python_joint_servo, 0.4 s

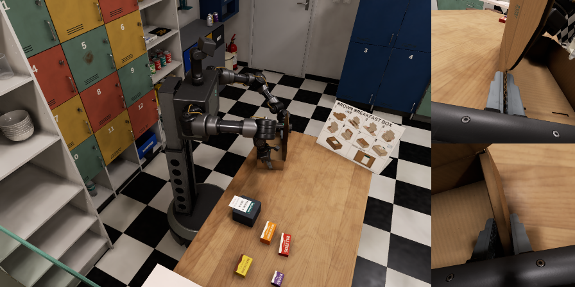R joints 97 9 -126 115 -59 -29 12, 491 -102 32, 37 3 -93, 2 -100 -2, 21. L joints 65 41 -106 77 8 48 -119, 555 133 56, 3 -99 -17, -100 -3 0, 3. Torso joints 761. Base. Camera 473 -1444 1305, -17 75 -64, 98 20 -3
right.servo_j([1.700, 0.150, -2.194, 2.006, -1.021, -0.501, 0.207])
right.gripper.move(0.021)
left.servo_j([1.130, 0.715, -1.857, 1.336, 0.144, 0.845, -2.070])
left.gripper.move(0.003)
torso.move(0.761)
base.move(0.000, 0.000, 0.000)

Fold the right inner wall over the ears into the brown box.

right.servo_j([1.681, 0.129, -2.212, 1.993, -1.038, -0.533, 0.228])
right.gripper.move(0.009)
left.servo_j([1.132, 0.706, -1.861, 1.328, 0.138, 0.851, -2.070])
left.gripper.move(0.000)
base.move(0.000, 0.000, -0.001)
